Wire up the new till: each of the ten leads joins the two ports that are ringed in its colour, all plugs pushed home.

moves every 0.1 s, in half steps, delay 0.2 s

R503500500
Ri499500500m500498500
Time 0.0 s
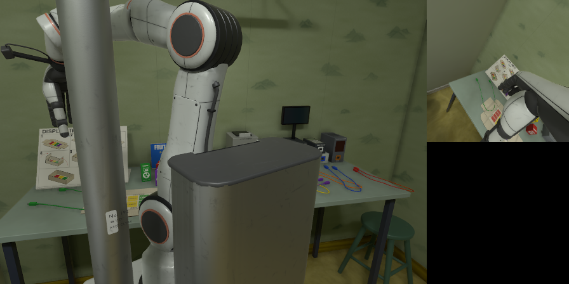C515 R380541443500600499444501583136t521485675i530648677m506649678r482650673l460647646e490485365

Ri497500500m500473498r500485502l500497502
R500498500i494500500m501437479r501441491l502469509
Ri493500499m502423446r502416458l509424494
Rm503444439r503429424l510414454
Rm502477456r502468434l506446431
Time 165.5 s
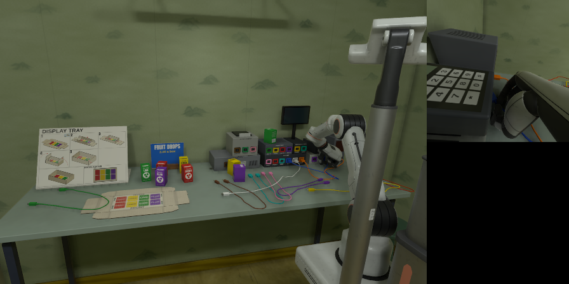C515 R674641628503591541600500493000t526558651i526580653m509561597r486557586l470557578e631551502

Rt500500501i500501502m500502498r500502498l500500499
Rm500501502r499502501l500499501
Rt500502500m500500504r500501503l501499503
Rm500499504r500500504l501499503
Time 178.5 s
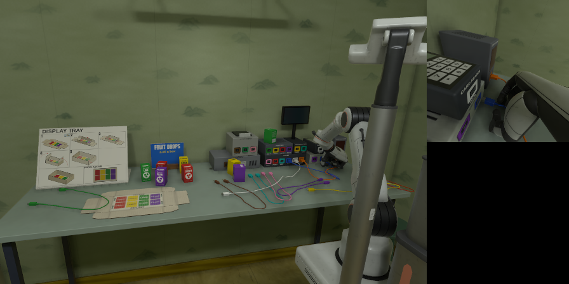C515 R676640621499591541599495513008t524545655i525588657m509561601r486557593l469556580e633542492

R494498509502510499500m500500503l501500502
R491500512502514499500l500500502
R490500513502514499500
R491502512l500499502
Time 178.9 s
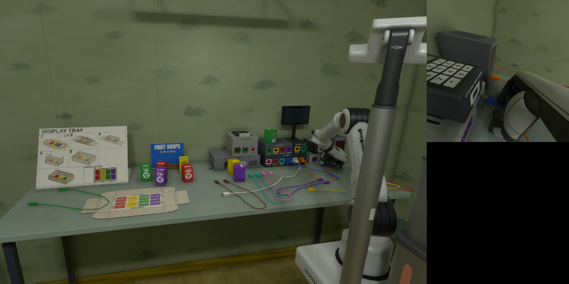C515 R676640622501591542600495508009t524545655i525589657m509561605r486557594l470556583e632543494

hold
R496504508500498500500
Ri500497499
hold
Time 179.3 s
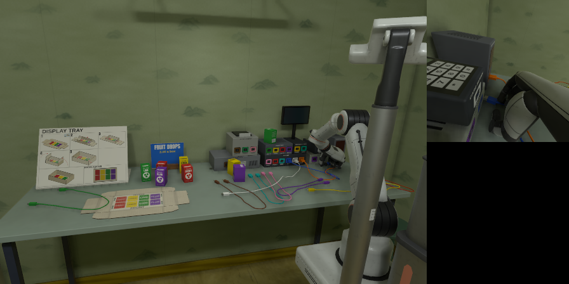C515 R675640623504591542600495502009t524545655i525590657m509561605r486557594l469555585e631545496

hold
R495500504i500496500
R497498500
R506498501
R512498503
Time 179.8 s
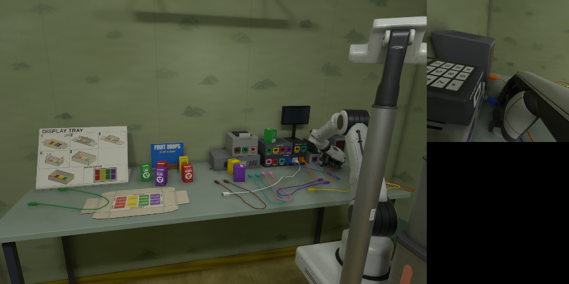C515 R675641623504591542600495501009t524546654i525590656m509561605r486557594l469555585e631545496

R511498504i500497499
R505498506
R502500509
R500500510i500498499
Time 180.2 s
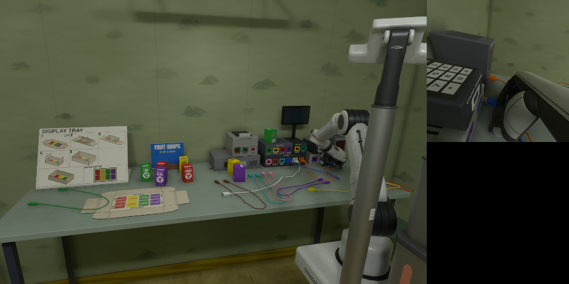C515 R677640623504591542600495502008t524545655i525588657m509561605r486557594l469555585e632545496

R499502508
hold
hold
R496502508
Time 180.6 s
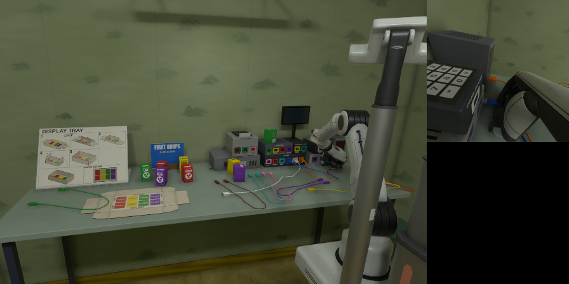C515 R678641624504591542600495502008t524545655i525588656m509561605r486557594l469555585e632546497

R500498500500500500500
hold
R500500500i500499500
hold
R499498498500500500500
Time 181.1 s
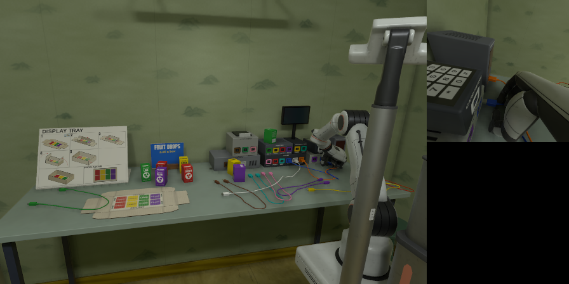C515 R678640623504591542600495501008t524545655i525587656m509561605r486557594l469555585e632546496

hold
hold
hold
R500500503502498499500t500497500i500503500
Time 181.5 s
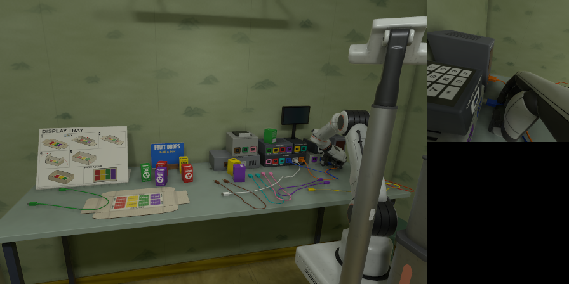C515 R678640623504591542600496501008t524545655i525587656m509561605r486557594l469555585e632546496

R498502507500494497500t500495500i500505500
R505502506499484498500t500494500i500506500
R515502506500476500500t500494500i500504500
R520502503500470500500i500501500
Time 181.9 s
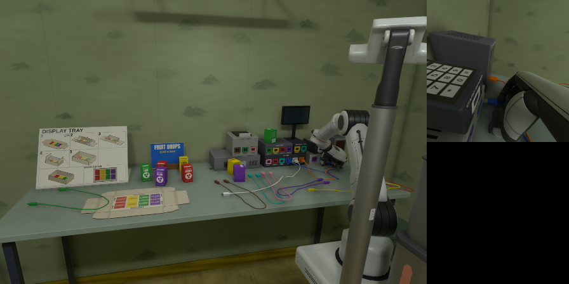C515 R678641624503591542600495504012t525543654i524592656m509561605r486557594l469555585e632546496

R522502496500468500500t499498501i499499500
R518500497502474499500
R513500498502484499500t498501501
R506502498500492500500i500499500m500501500
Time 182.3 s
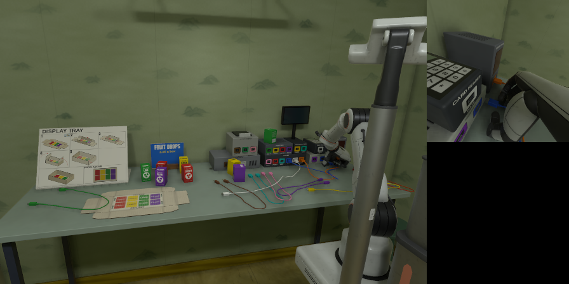C515 R681641625494591541597495525019t525538654i524594656m509561605r486557594l469555585e636543493

Rt498502500
Rt498502500
R502502496m499500501
Rt498502501
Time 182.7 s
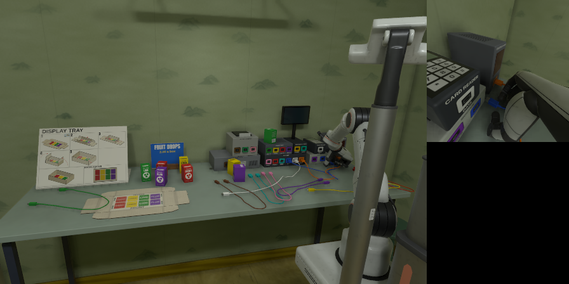C515 R682640625492591541595495531017t525539655i524593656m509562605r486557594l469555585e637542492

Rt498502501
hold
hold
R496482491t499502500i500497500
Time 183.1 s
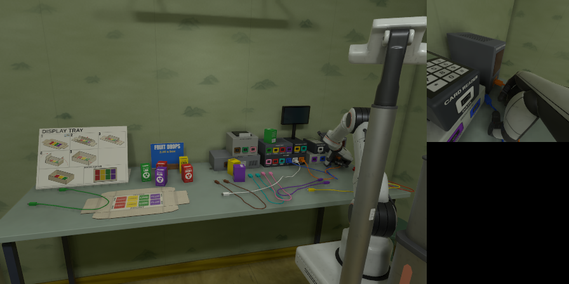C515 R682640625492591541595495531015t524541655i524593656m508562606r486557594l469555585e637542492

R493458480498500501500t500504500i500495500
R493436460499502506500
R493436438499502508500t501501499i500497499m501500500l501500499
R488454418498500507500t502508496i502490496m501500497r500501497l501501497
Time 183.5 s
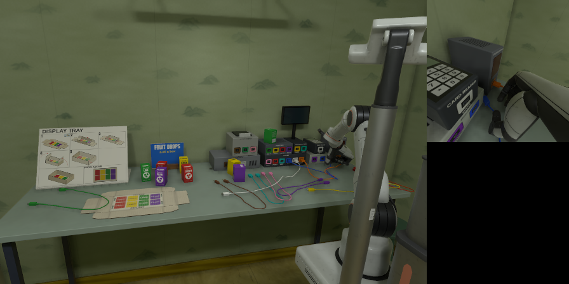C515 R681635622491591541595496530011t523544655i524590657m508561606r486557594l469555585e637540489

R486476405t500501500i500498500m500501500r500501500l501500500
R482492398t501505498i501493498m500500498r500500499l500500499
R481498396t499497502i499504502m500500502r500500502l500500502
R480500397t500498501l500500501
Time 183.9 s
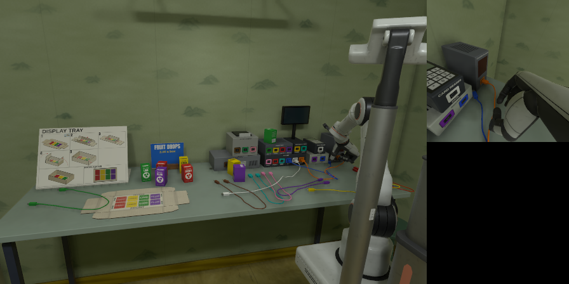C515 R678626605488591541595499530004t525548653i525585655m509562604r486558593l470555584e634531474

R481500399r500500501
R483504402
R485508408
R488514421
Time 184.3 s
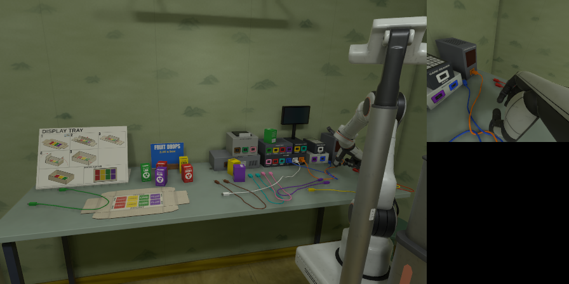C515 R675626586488590541595499530007t524546654i525587657m509561605r486557594l470555585e630524455

R490518434
R495518451
R496514465
R498508481
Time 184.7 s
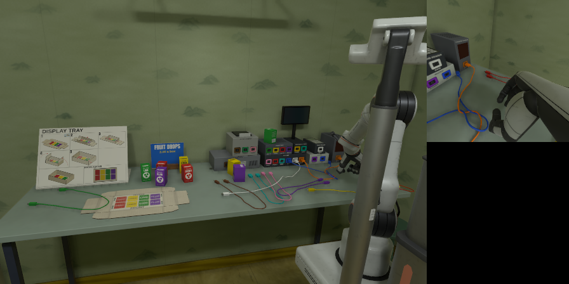C515 R672629567488591541595499530007t524546654i525588657m509561606r486557594l470555585e626523440

hold
hold
hold
hold
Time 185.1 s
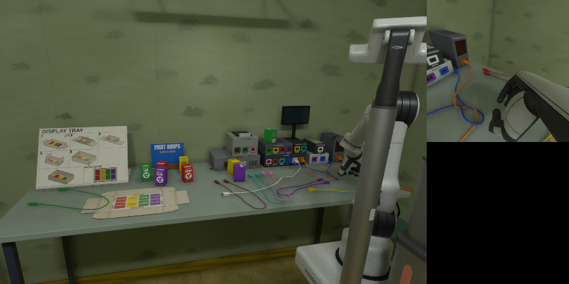C515 R672630564488591540595500530007t524546654i525588657m509561606r486557594l470555585e625522437

hold
hold
R500500500
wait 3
R499492518500504500500t500502500i500499500
R500486543500508500500t501506498i501496498m500500498r500500498l500500498
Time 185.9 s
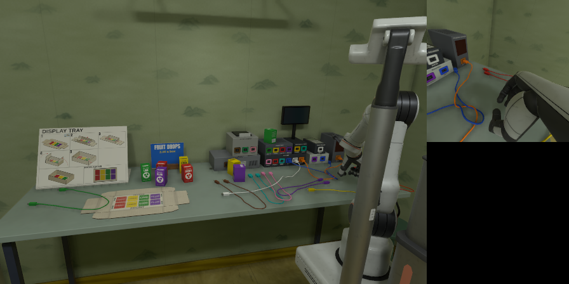C515 R672631564488591540595500530007t524546654i525588657m509561606r486557594l470555585e626522437

R501482564500512500500t500502500i500498500m499500500r499500500l501500500
R504482578498514501500t500503499i500497499m500500499r500500499l500500499
R508486587500514500500t500507497i501493497m500500497r500501497l500501497
R511494590500514500500t501513495i502487494m500500495r500500496l501500496
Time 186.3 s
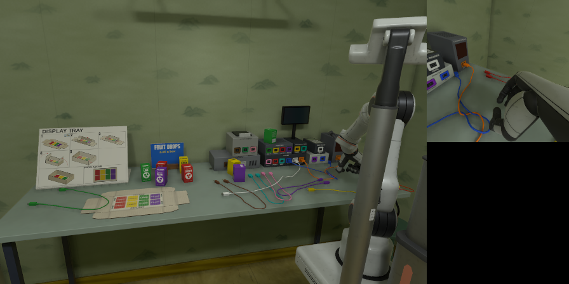C515 R672628572490591541597500525002t525550653i525585656m509561604r486557593l470555584e627523445

R512500589503516500500t500499501i500500501m500501502r500500501l501500501
R512502592503516500500t499493504i499506504m500500503l500500503
R513504590502514499500t499491504r500500503l500500503
R514504588502514499500m500500502
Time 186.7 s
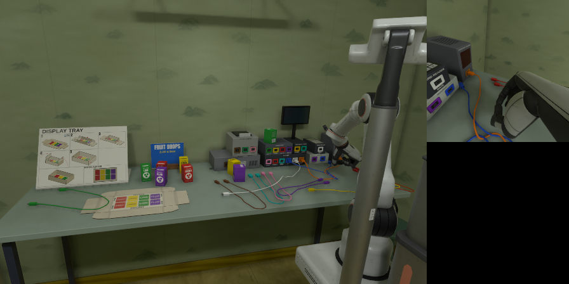C515 R674627592494591541599501513000t525558651i527577653m509561601r486557590l470556581e630527464

R512506582503512498500r500500501
R509510574503510498500
R507514562
R505516549503502500500
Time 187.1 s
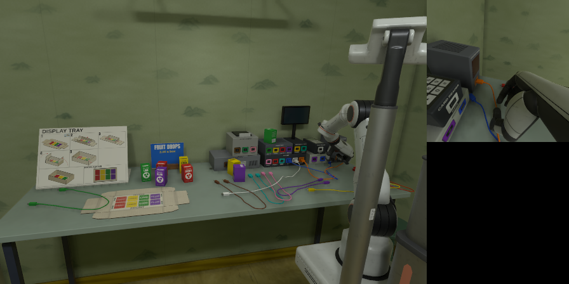C515 R677628611498591541600501503003t524549655i526585657m509561605r486557593l470556584e632535483

R502514536
R502512526
R502506513
hold
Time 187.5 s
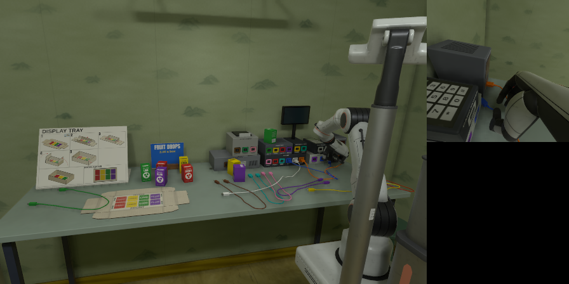C515 R678632622499591541600501500003t524549655i526585657m509561606r486557594l470555584e633543494

hold
hold
hold
hold
